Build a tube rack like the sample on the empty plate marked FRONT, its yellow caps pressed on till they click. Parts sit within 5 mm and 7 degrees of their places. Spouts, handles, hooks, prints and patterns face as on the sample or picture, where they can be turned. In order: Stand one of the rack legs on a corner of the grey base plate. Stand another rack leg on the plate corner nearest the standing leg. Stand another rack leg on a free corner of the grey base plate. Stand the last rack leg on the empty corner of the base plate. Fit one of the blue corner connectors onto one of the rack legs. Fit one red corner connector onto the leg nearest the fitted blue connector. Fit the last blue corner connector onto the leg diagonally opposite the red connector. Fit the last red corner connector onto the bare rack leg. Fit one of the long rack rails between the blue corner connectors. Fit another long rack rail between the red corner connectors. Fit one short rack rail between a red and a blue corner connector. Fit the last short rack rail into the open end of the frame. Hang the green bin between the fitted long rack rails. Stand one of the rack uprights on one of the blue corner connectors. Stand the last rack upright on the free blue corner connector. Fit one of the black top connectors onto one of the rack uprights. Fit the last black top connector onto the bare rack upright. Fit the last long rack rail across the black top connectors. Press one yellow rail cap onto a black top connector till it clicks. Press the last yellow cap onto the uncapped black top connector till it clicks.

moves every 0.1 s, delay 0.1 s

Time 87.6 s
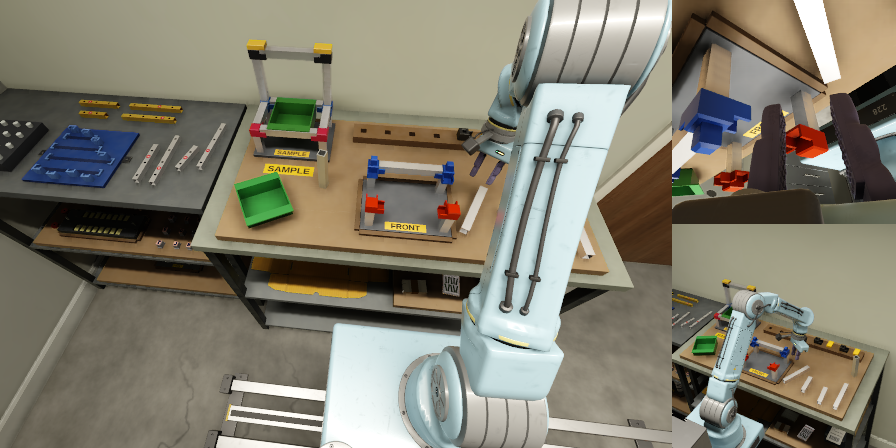C557 R581633370485596475576495435028e558535323

R504526498499491504500
R502518499500494503500
R500510499
R500504500500499500500
hold
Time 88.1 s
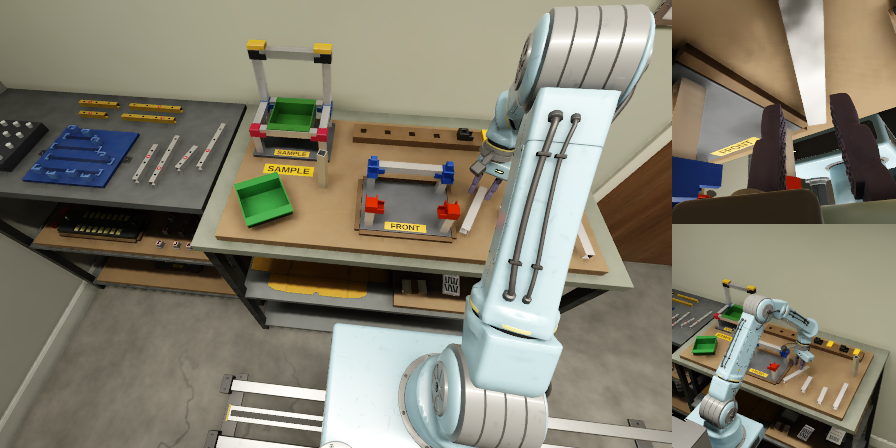C557 R583645368482594471585500448028e563542329

hold
hold
R502507496
R503515491
R502518491
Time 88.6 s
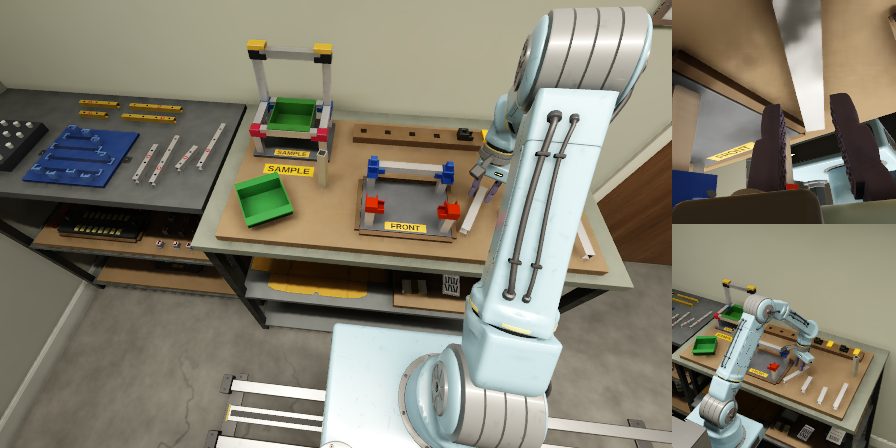C557 R584647367483594471585500448028e563542330

R500516493
R499513495
R499509497
hold
R500501499
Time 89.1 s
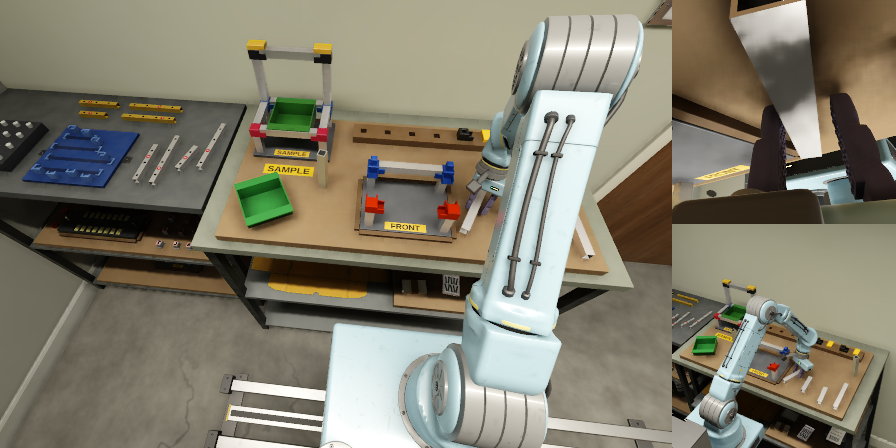C557 R584654364482594471585500448028e564545332

R500500500500500500483
hold
hold
hold
hold
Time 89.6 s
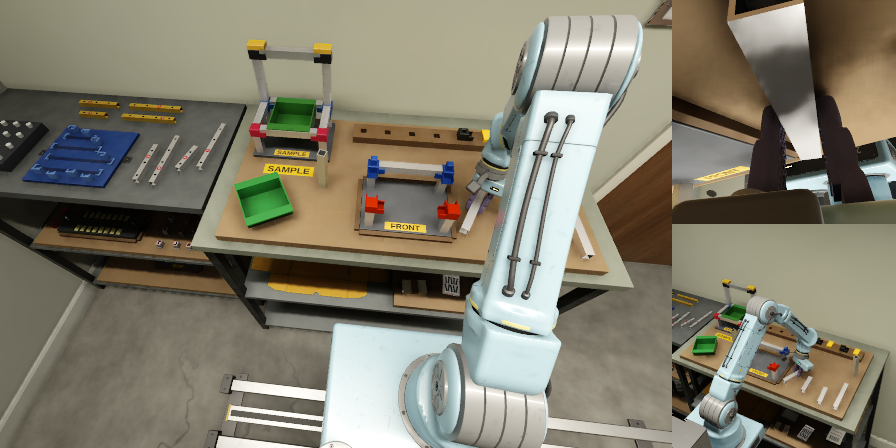C557 R584655364483594471585500448020e564545332

hold
R500499500
R500495500500501500500
R500488500500502500500
R500478500501505499500
R500469500501510499500
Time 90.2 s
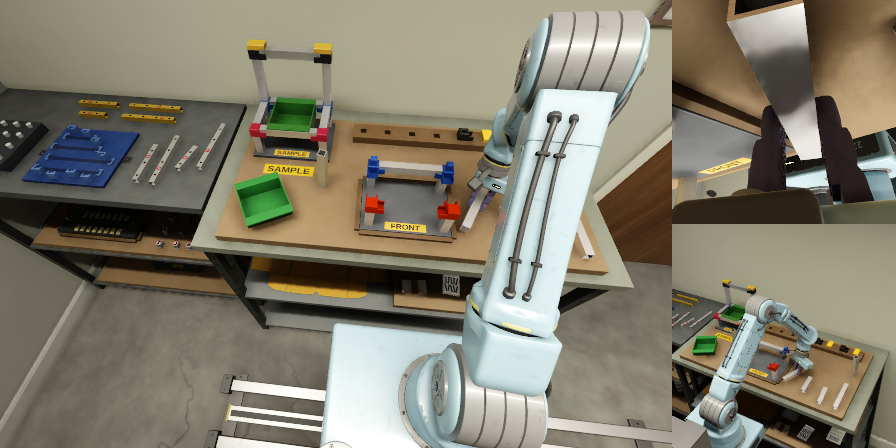C557 R584651364482594472584500446019e564543330

R500459500501514499500
R499453501501515499500
R497453500501516498500
R494456499501517499500
R489463497501517500500
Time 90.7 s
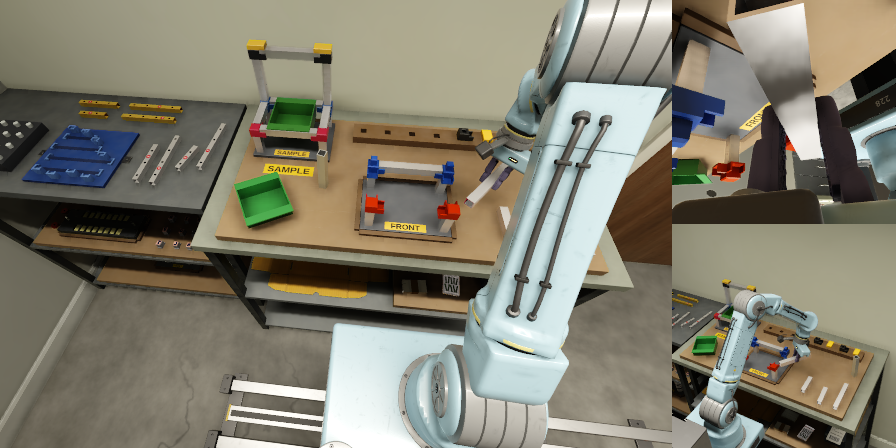C557 R583627364478595480566499425019e560532318

R483471496501517500500
R477478494500517500500
R473484492500516500500
R468491491500516501500
R462497490500517501500
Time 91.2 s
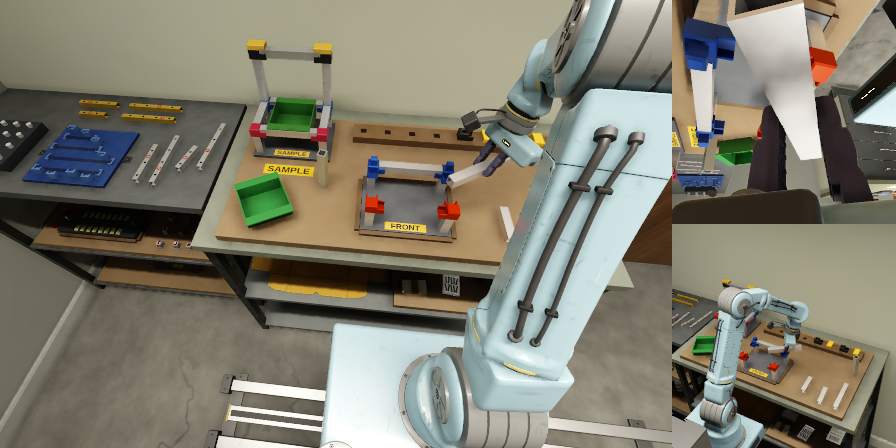C557 R571614361473596489538500408019e554523305

R459504489500517501500
R459508488500517501500
R460513488500517502500e485495487
R464518490500516502500
R473524493500514502500
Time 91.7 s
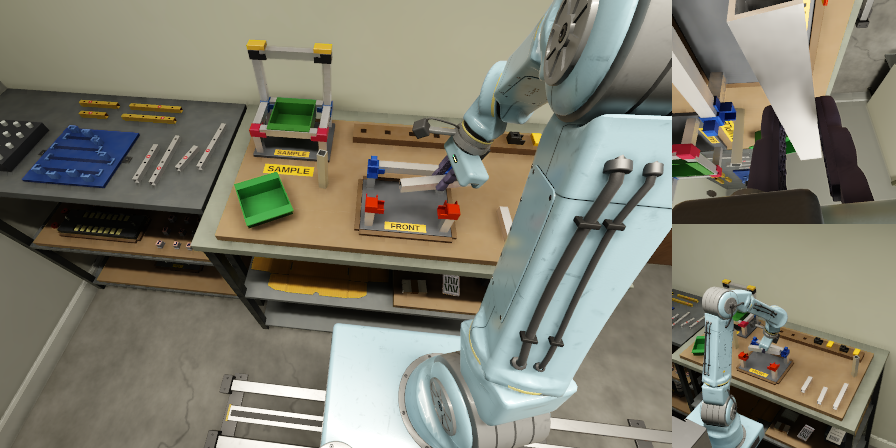C557 R549618355469595499506501400019e546518295

R482526495500512502500
R491520497499508502500
R497513499499504501500
R500507500
hold
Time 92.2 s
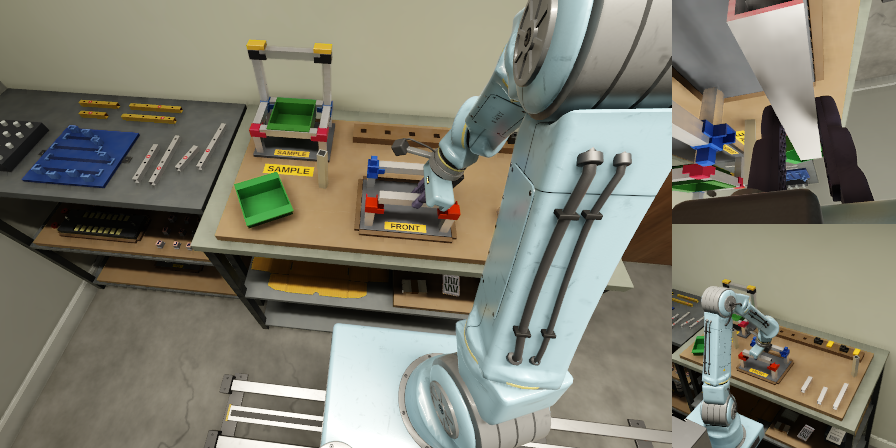C557 R542629353467594503490500401019e542519298

hold
hold
R500503500501500500500
R500508500
R500512500
R500513501
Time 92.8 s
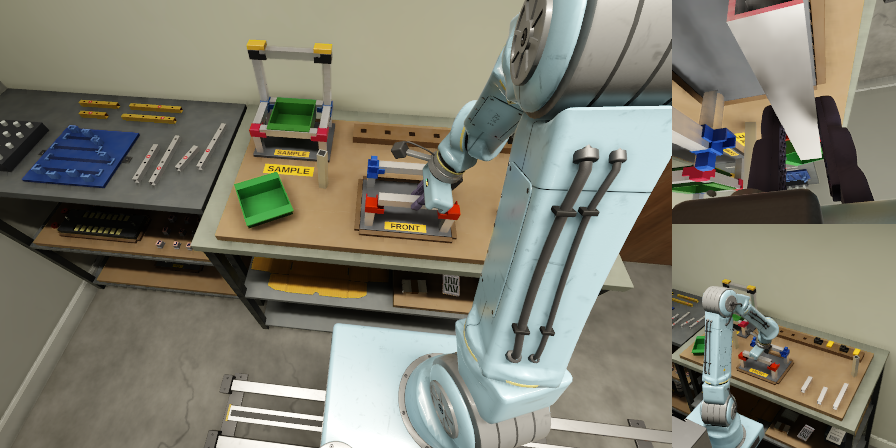C557 R542631353467594504490501401019e542520300

R500512501
R500509500
R500505500
hold
R500500500
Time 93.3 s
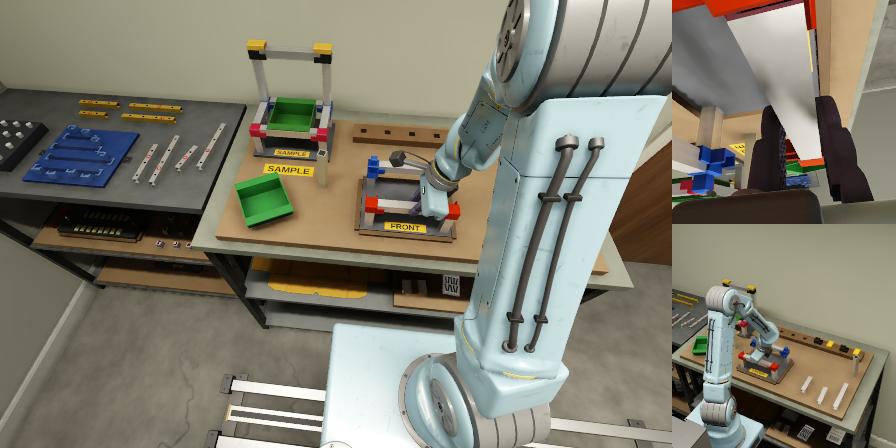C557 R542636353467594504489501401019e542522304

hold
R500500500500500500510
R500500500500500500509
hold
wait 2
R500495501
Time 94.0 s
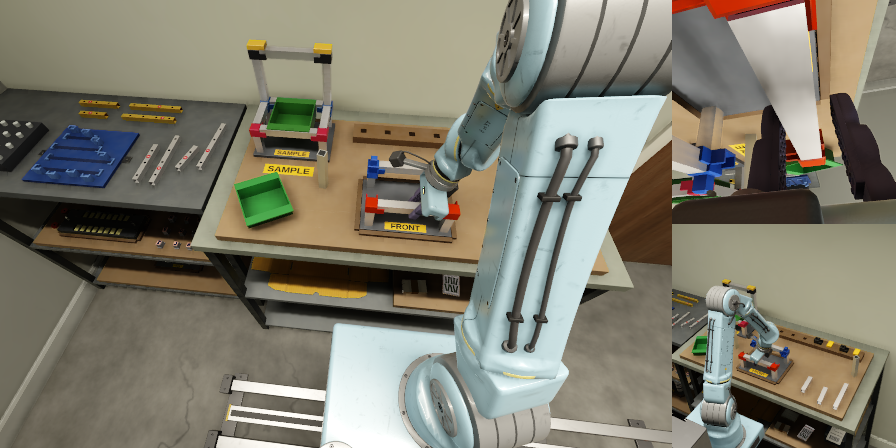C557 R542636353467594504490501401028e542522304

R500490502
R501489502
R501488501501499500500
R504483499502493498500
R509479498504487497500
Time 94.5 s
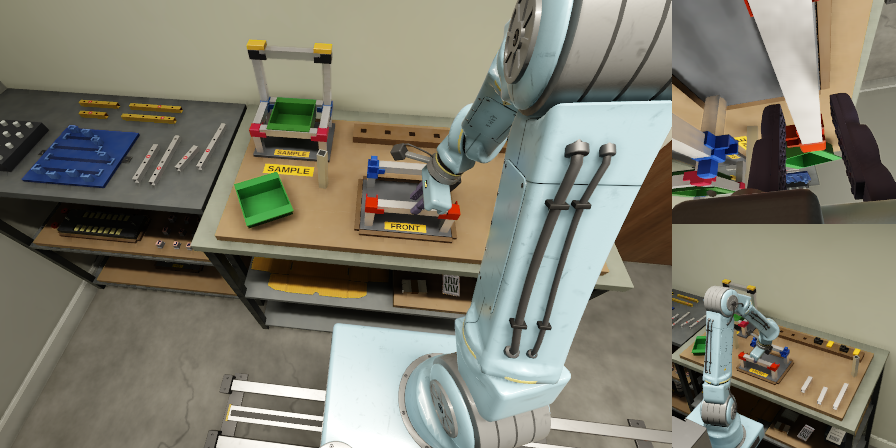C557 R542631354467594504490501400028e542520300

R515481498505484496500
R520487497505484496500
R524493497504484496500
R528497496504483495500
R531501495504483495500
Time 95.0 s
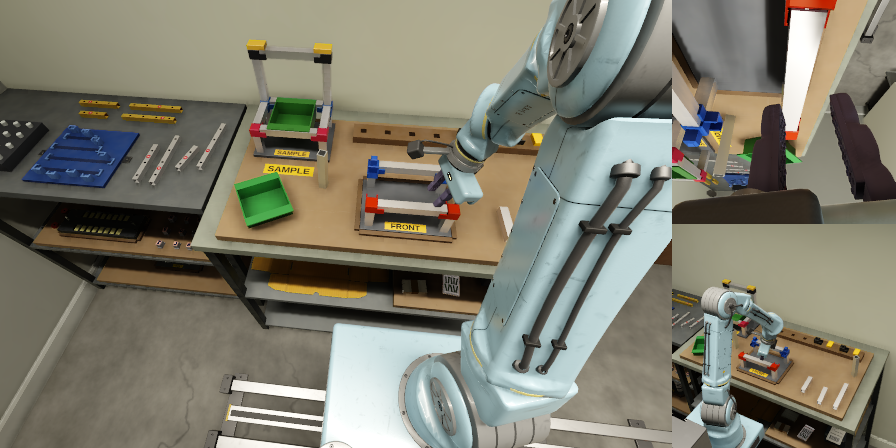C557 R551623353472596503519509402028e546517294

R534503495504483496500
R535506495504483496500
R536507495503483496500
R537507494503483495500
R538508495503483495500
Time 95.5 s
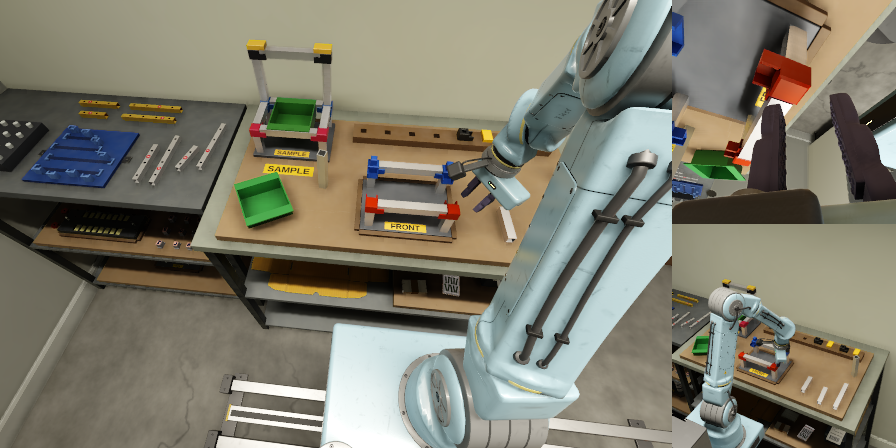C557 R570625350479598503551513415028e552518296

R537508494503482496500
R536508494502482496500
R537507495502483495500
R538507495502483495500
R537508494502483496500
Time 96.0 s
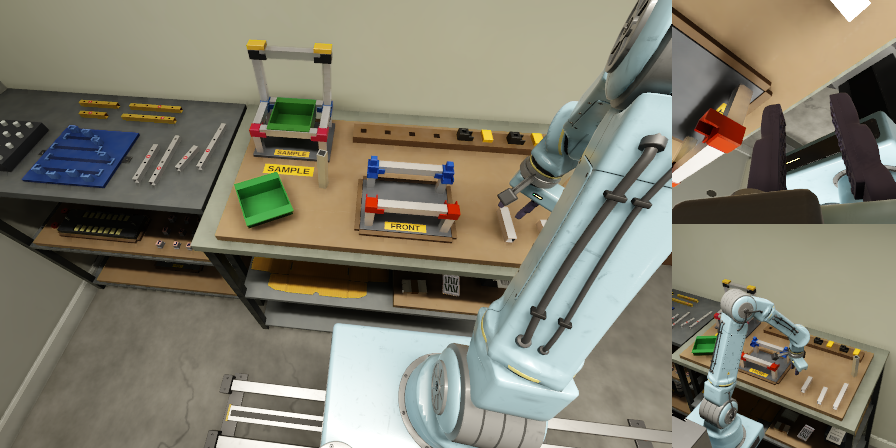C557 R591629347486599502577512438028e561521300

R536508495502483496500
R536510494501482496500
R534512495501482496500
R531515496501483496500
R529518496500483496500
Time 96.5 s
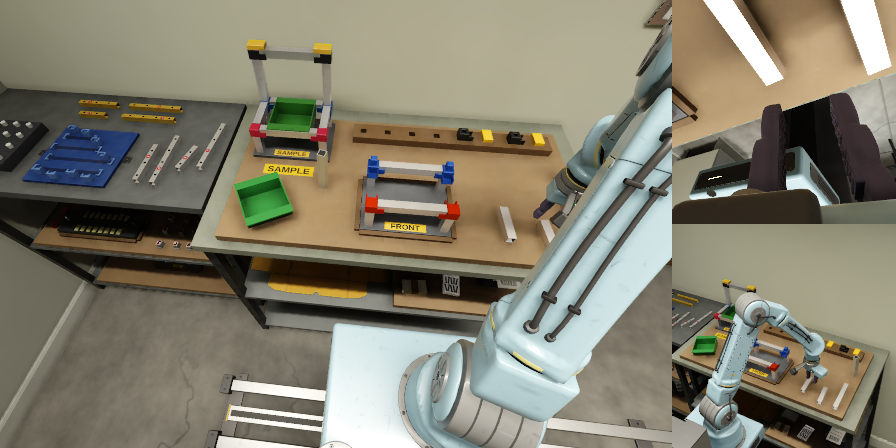C557 R611634344493600501594507467028e572525303

R522523497500483496500
R516525498500485496500
R510521498500490497500
R504514499500494499500
hold
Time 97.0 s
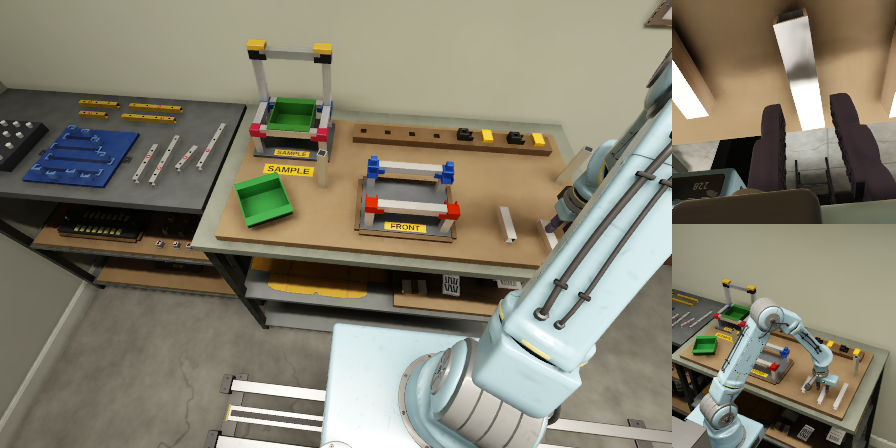C557 R622646342500600500600500495028e582531309

hold
hold
R500500500
R500502501
R501507501500500499500
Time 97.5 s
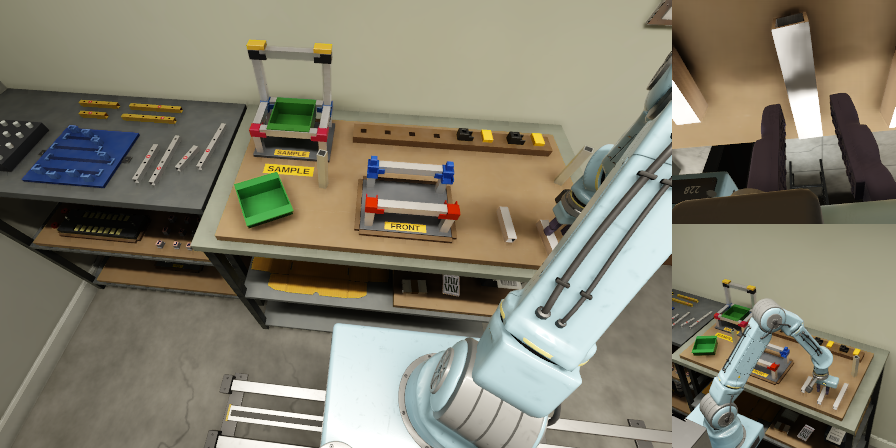C557 R622648342500600500600500497028e583532309

R501513500
R502516500
R503515500
R501509500
R500503500
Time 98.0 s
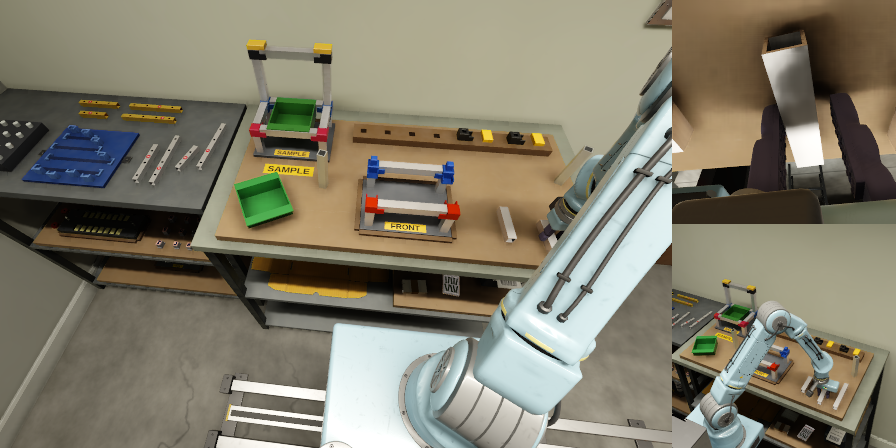C557 R623655342500600500600500498028e586535312

hold
R500500500501500500483
hold
hold
hold
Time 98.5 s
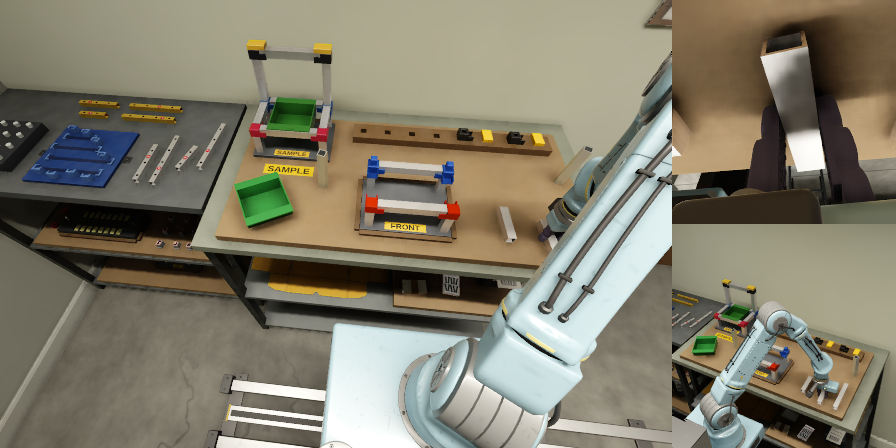C557 R623655342500600501600500497020e587536312

hold
hold
R500499500
R500495500
R500488500
R495479501
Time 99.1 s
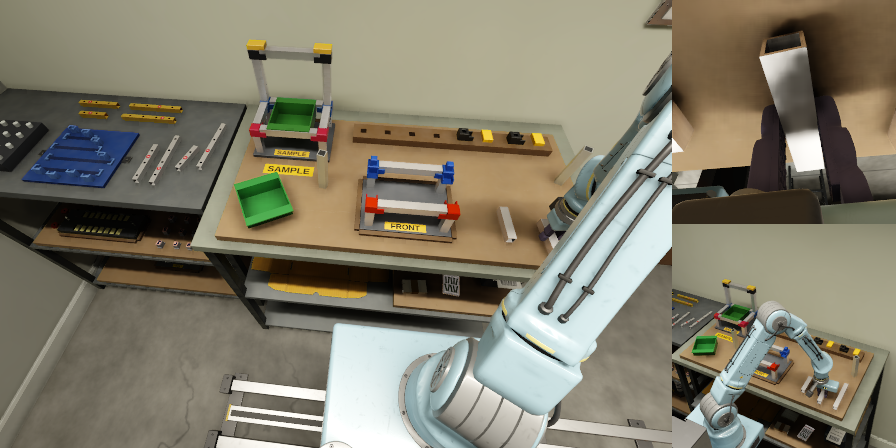C557 R623653342500600501600500498019e586535312

R489472504499501500500
R477468508
R466470512500501500500e466483491
R459475514500502500500
R456480516
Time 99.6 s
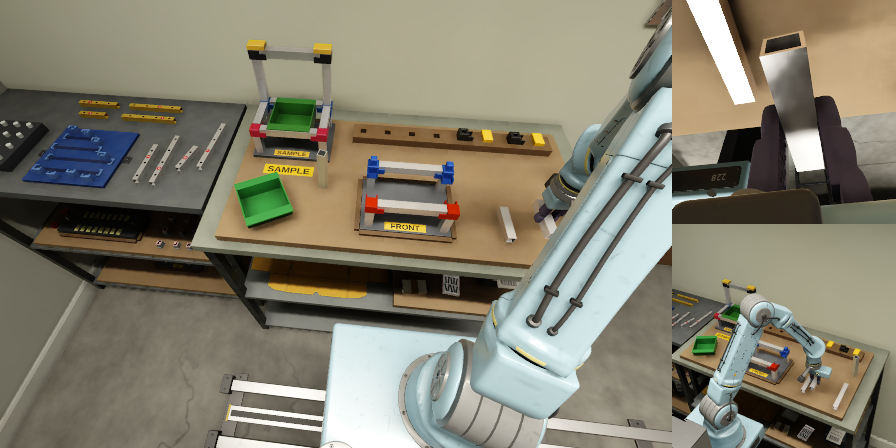C557 R611638346501600500600499496019e574527307

R455483516500502501500
R454485516
R453486517500501500500
R453486518500502500500
R453487518
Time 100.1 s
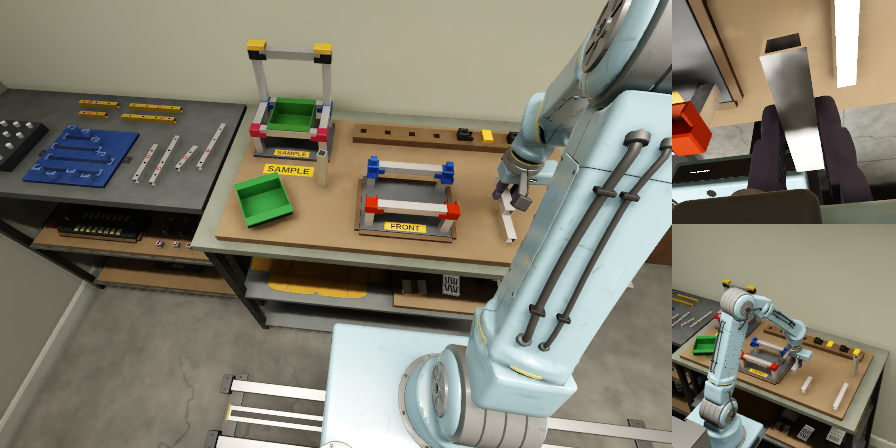C557 R585629355501600500600499492019e558522302

R454490516500501501500
R459498514500502500500
R469505512
R481509508
R491509503
